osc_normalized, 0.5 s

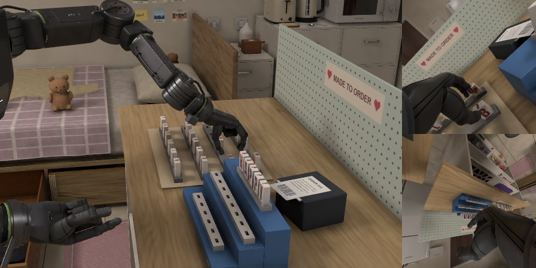R 453 -297 225, 94 22 25, 2 70 -71, 29, tips 12 11 104, 12 68 105, 5 37 62, -9 34 56, -18 33 50. L 605 297 81, 19 5 -98, -94 -27 -20, 36, tips 12 -15 104, 20 -64 105, 6 -63 105, -9 -34 55, -18 -33 50. Base. Camera 650 -930 627, -9 92 -38, 99 10 1

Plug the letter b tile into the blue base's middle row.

[0.000, 0.000, 0.000, 0.000, 0.000, 0.000, 0.28, 0.000, 0.000, 0.000, 0.000, 0.000, 0.000, 0.000, 0.000, 0.000, 0.000, 0.000, 0.000, 0.000, 0.000, 0.000, 0.001, -0.005, -0.156, 0.000, 0.000, 0.000, 0.39, 0.000, -0.042, 0.003, 0.000, 0.043, 0.000, -0.004, 0.039, 0.000, 0.000, 0.000, 0.000, 0.000, 0.000, 0.000, 0.000, 0.000, 0.000]
